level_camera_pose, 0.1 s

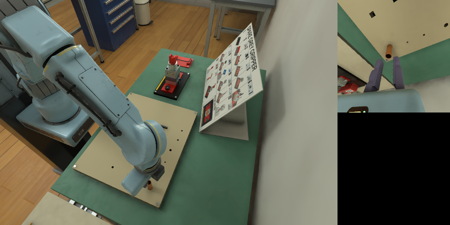R -62 530 197, -1 100 0, 60 1 80, 24. Base. Camera 602, -1 77 64, 100 2 0
R484633299499600500560501580024 B500500500

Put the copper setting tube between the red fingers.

R484635299500600500560500580024
